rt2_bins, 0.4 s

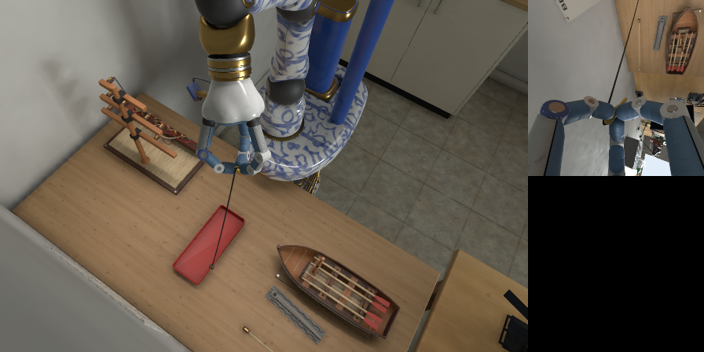R 500 147 633, 43 39 -81, -75 66 -8, 5, tips 0 -11 132, 8 5 132, -10 7 132. Base. Camera 731 310 1152, -42 -22 -88, -55 84 6

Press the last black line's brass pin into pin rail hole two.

0 120 132 127 105 114 178 255 128 128 128 128 128 128 128 128 128 128 128 128
